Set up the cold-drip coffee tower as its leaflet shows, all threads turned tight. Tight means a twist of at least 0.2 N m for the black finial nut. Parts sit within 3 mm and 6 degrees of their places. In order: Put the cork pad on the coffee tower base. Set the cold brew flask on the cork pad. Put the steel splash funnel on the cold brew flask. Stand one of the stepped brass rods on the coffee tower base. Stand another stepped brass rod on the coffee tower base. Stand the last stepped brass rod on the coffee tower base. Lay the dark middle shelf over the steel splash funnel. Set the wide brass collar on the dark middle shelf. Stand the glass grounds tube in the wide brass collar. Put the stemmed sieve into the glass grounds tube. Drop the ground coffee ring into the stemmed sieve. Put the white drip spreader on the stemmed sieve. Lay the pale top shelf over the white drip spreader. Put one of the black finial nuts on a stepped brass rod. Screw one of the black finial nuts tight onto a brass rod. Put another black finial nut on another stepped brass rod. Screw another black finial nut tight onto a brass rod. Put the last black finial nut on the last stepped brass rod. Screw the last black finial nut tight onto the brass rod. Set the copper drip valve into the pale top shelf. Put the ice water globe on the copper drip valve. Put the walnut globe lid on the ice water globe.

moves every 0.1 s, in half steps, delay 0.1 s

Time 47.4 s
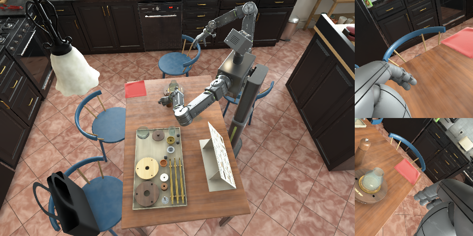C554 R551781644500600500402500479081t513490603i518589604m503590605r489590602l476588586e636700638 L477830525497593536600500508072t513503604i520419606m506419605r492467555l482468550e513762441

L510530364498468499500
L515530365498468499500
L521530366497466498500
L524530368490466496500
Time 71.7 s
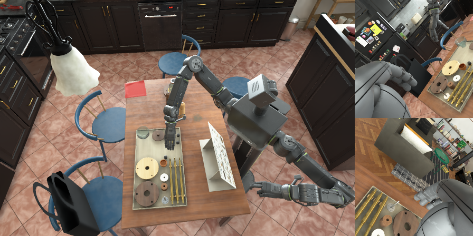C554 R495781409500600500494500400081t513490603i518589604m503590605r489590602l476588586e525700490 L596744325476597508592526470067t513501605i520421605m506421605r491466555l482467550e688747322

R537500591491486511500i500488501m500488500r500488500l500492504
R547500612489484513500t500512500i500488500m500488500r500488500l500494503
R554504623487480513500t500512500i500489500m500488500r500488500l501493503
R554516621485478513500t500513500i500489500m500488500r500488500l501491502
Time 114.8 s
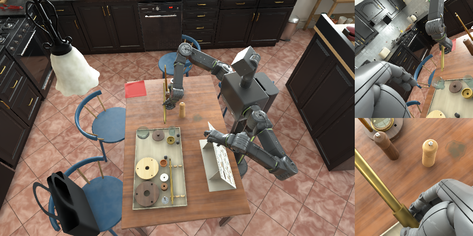C554 R480799504420560502556574537013t512526604i518551605m503551606r490551602l477547592e515723549 L545742396481597517571526435067t513501605i520421605m506421605r491466555l482467550e633746352

B478453429
B480457434
B482462442
B485467450
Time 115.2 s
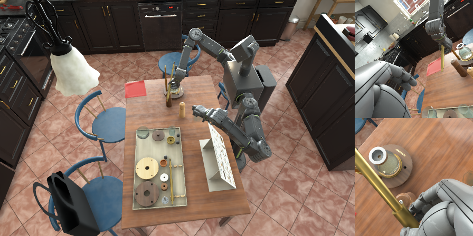C554 R490800554422560518563574525013t512526604i518551605m503551606r490551602l477547592e535723592 L532742434485597521556525421067t513501605i520421605m506421605r491466555l482467550e608746374

B488473459
B491480470
B494487481
B498494491
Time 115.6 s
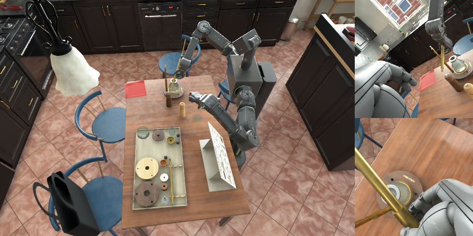C554 R500800579425560527565574518013t512526604i518551605m503551606r490551602l477547592e551723614 L528742456487597522547525416067t513501605i520421605m506421605r491466555l482467550e595746389

hold
hold
hold
Rt500517494r500498500
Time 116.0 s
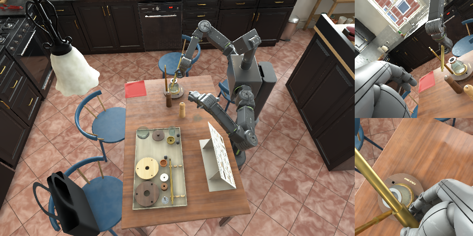C554 R500799580425560528566573517013t512526604i518551605m503551606r490551602l477547592e553723617 L527742456488597523546526415067t513501605i520421605m506421605r491466555l482467550e594746391

hold
hold
hold
hold
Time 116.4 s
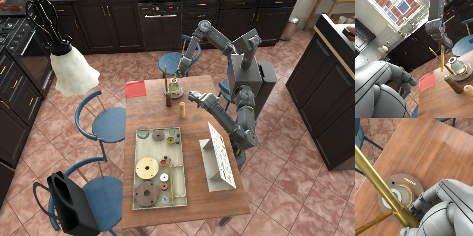C554 R501799580425560528565574517012t512526604i518551605m503551606r490551603l477547592e553723617 L528742457488597523546526415067t513501605i520421605m506421605r491466555l482467550e594746391

R506490500491502498500m500490496r500497499
R507482501481502494500
R511472502470504489500
R513466503462504485500
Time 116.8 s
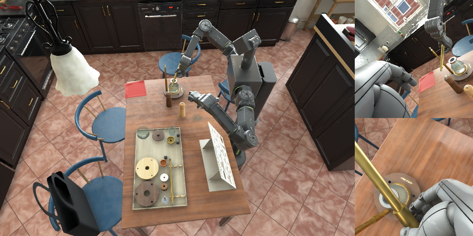C554 R501798580427563524567573512012t513526604i518551605m503551606r489551603l477547592e554723618 L528742456488597523546526415067t513501605i520421605m506421605r491466555l482467550e594746391

R514462502458504484500
R513462501455506484500
R513462501455506484500
R511464499455506484500
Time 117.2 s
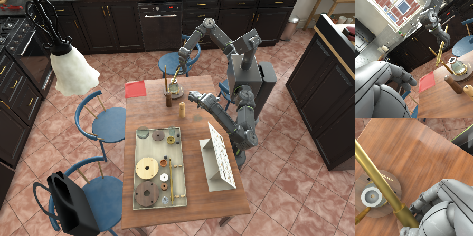C554 R504792579434574509574567492012t513526604i518551605m502551606r489550603l477547592e561725627 L528742457488597523546526415067t513501605i520421605m506421605r491466555l482467550e594746391

R510468498456506483500
R508474494455506481500
R505480488458510479500
R502486486460512478500
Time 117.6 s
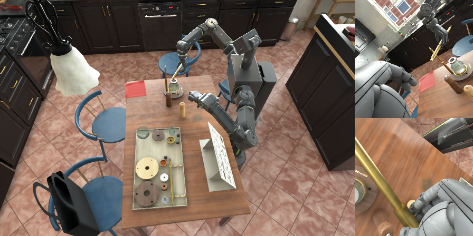C554 R505787578442581491579554472012t513526604i518551605m502551606r489550603l477547592e567729633 L528742457488597523546526415067t513501605i520421605m506421605r491466555l482467550e594746391

R499490483463514475500
R499494480463516475500
R497500479463516475500
R497504476463514475500e486522495
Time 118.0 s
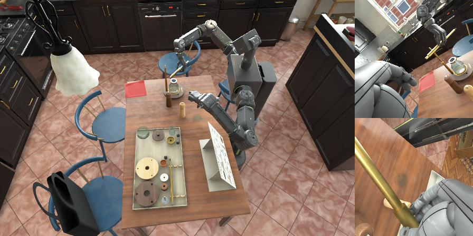C554 R505786574452585476583534455012t513526604i518551605m502551606r490550603l477547592e566733634 L528742457488597523546526415067t513501605i520421605m506421605r491466555l482467550e594746391

R499506477462514474500e487524497
R499508477462514474500e487526497
R500512482463516475500
R503514484464516474500
